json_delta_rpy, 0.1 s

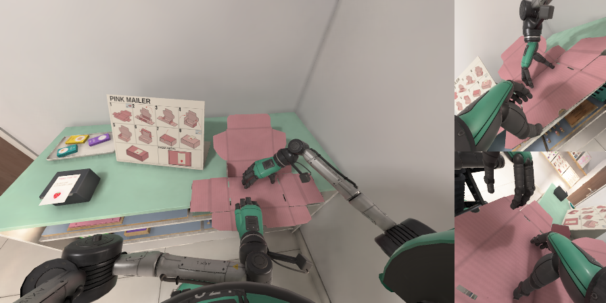R 434 -200 15, 5 2 -100, -3 100 2, 96, tips 15 -13 123, 21 106 124, 4 109 125, -13 107 122, -28 104 102. L 289 -121 48, 30 -5 -95, -94 16 -31, 59, tips 15 -10 124, 21 -84 125, 4 -84 125, -12 -85 122, -28 -87 109. Base. Head -8 42. Camera 120 -12 572, 67 -10 -73, -14 -99 1

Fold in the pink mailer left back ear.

{"right": {"position": {"x": -0.2, "y": 0.5, "z": 3.2}}, "left": {"position": {"x": -1.3, "y": 0.0, "z": -5.0}, "rotation": {"roll": -0.1, "pitch": -0.5, "yaw": 0.0}}}
